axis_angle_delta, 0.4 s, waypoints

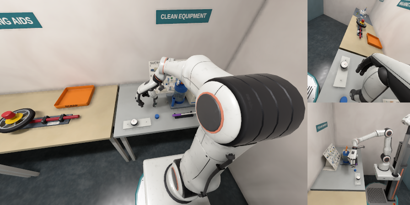R 490 119 160, -11 -9 -99, 34 93 -12, 64, tips 21 24 176, 33 109 178, 9 109 178, -14 57 94, -30 55 84. Base. Camera 19 145 691, 67 -9 -74, -14 -99 0

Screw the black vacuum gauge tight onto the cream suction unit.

position: -4.8 11.1 -8.7; rotation: 0.27 -0.25 0.93 21.4; gripper: 6.4; thumb: 0.0 0.0 0.0; ring: 0.0 0.0 0.0; little: 0.0 0.0 0.0
base: 0.0 0.0 0.0
